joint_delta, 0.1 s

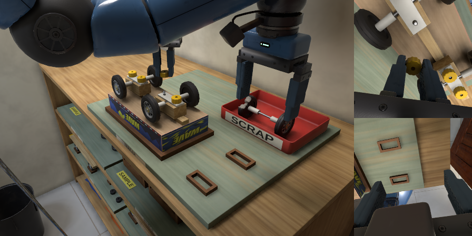R joints 15 25 82 0 -107 -17, 564 -346 1016, 0 0 -100, 4 -100 0, 94. L joints -26 29 68 0 -97 73, 557 -15 975, 1 1 -100, -73 68 0, 25. Torso joints 831. Base. Camera 190 -615 1248, 48 71 -52, 82 -57 -3

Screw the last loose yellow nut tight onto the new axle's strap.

R500500501500500500500 L485495509504497775494 B500500500
